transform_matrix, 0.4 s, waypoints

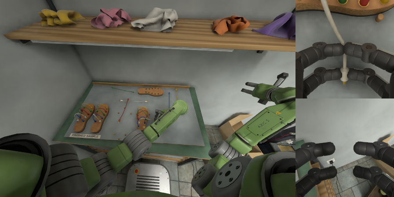R 521 -555 329, 74 -34 -58, -42 -91 0, 22, tips 19 -19 131, 18 19 130, -18 19 131, -18 -19 131. L 444 -43 30, 5 49 -87, 100 -10 1, 0, tips 21 5 129, 18 -8 131, -18 -10 130, -18 11 130. Base. Camera 109 2 727, 62 4 -78, 6 -100 0
right matrix: 0.523 -0.417 0.743 0.521 -0.243 -0.909 -0.339 -0.555 0.817 -0.003 -0.577 0.329; gripper: 0.022; thumb: 0.019 -0.019 0.131; index: 0.018 0.019 0.130; middle: -0.018 0.019 0.131; ring: -0.018 -0.019 0.131
left matrix: 0.080 0.995 0.054 0.444 0.867 -0.097 0.489 -0.043 0.492 0.008 -0.871 0.030; gripper: 0.000; thumb: 0.021 0.005 0.129; index: 0.018 -0.008 0.131; middle: -0.018 -0.010 0.130; ring: -0.018 0.011 0.130
base: 0.000 0.000 0.000

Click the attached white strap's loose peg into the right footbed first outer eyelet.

right matrix: 0.523 -0.417 0.744 0.521 -0.242 -0.909 -0.339 -0.556 0.817 -0.003 -0.577 0.330; index: 0.018 0.019 0.131
left matrix: 0.199 0.936 0.292 0.433 0.719 -0.342 0.605 -0.023 0.665 0.090 -0.741 0.090; thumb: 0.018 -0.021 0.104; index: 0.018 0.033 0.089; middle: -0.018 0.027 0.093; ring: -0.018 -0.027 0.094
